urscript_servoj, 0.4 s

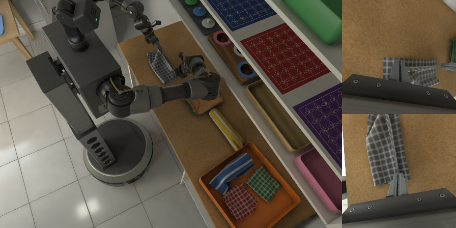R joints 83 22 -114 93 -39 4 75, 504 -49 882, -5 47 -88, 99 -7 -9, 2. L joints 68 44 -94 106 -41 -21 126, 539 173 888, 34 -42 -84, -25 -90 35, 2. Torso joints 812. Base. Camera -63 -752 2175, 27 35 -90, 82 -57 2
servoj([1.4443, 0.3762, -1.9832, 1.6218, -0.6729, 0.0709, 1.3147]) # right
rq_move(251) # right
servoj([1.1927, 0.7643, -1.6328, 1.8415, -0.7113, -0.3667, 2.2016]) # left
rq_move(250) # left
set_torso([0.812])
set_base([0.000, 0.000, 0.0000])

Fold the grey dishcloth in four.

servoj([1.4591, 0.3972, -1.9735, 1.7030, -0.6798, 0.0120, 1.3448]) # right
rq_move(255) # right
servoj([1.2334, 0.7610, -1.6363, 1.8913, -0.7991, -0.3869, 2.2724]) # left
rq_move(243) # left
set_base([0.000, 0.000, -0.0001])
